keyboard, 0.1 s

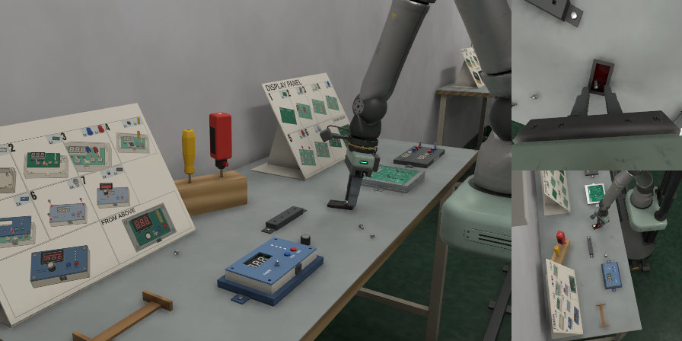R 228 396 1114, -14 99 1, 4 0 100, 26. Base. Camera 422, 0 28 96, 100 0 0

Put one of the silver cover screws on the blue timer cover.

> f1 w1
